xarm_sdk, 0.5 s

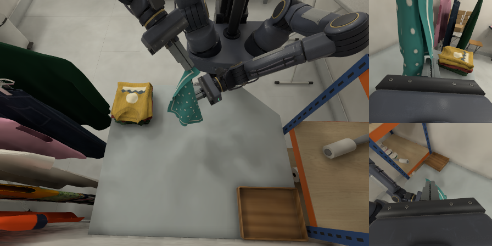R 466 -217 430, 51 61 -61, 69 -71 -13, 1. L 428 -220 190, 40 -88 -24, -91 -42 -1, 2. Base. Camera 817 -208 817, -42 -3 -91, -3 100 -2
right.set_servo_cartesian([466.4, -217.2, 430.4, -168.1, -51.3, 35.0])
right.set_gripper_position(11)
left.set_servo_cartesian([428.5, -219.8, 190.0, -178.0, -76.0, -67.4])
left.set_gripper_position(14)
base.move(0.0, 0.0, 0.0)

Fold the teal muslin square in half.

right.set_servo_cartesian([463.6, -217.6, 420.2, -165.7, -49.8, 28.9])
right.set_gripper_position(0)
left.set_servo_cartesian([409.3, -183.4, 187.5, -168.0, -68.6, -76.9])
left.set_gripper_position(2)
base.move(0.0, 0.2, 0.0)
